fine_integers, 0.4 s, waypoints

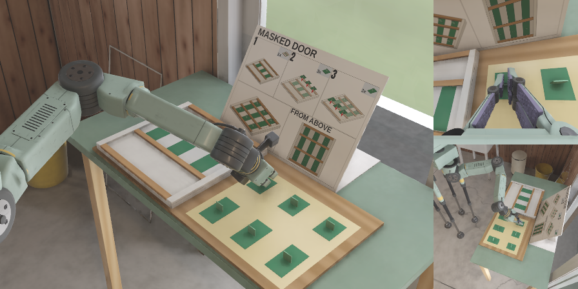R 856 14 45, 59 34 -73, 22 -94 -25, 7. Camera 273 -821 854, 39 72 -58, 88 -48 -1
85587,1437,4534,-26555,-1819,-9365,668

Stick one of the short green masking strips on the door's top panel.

85487,1526,5855,-27813,-2379,-8174,3392
